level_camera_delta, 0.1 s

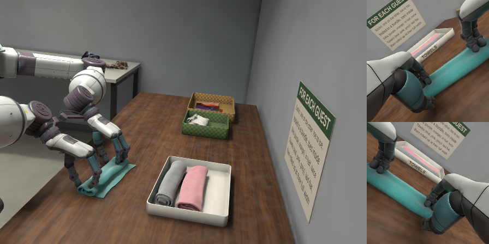R -265 572 977, 20 98 -7, 96 -21 -20, 31, tips 21 33 154, 30 84 155, 5 85 154. L -213 573 1152, 20 98 -6, -91 21 36, 34, tips 21 -32 153, 30 -86 155, 6 -86 155. Base. Camera 1402, 3 33 94, 100 -9 0

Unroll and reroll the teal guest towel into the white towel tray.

R504501498500500500491t500505500i500494500m500494500 L504502499500500500489t500495500i500508500m500506500 B500500500
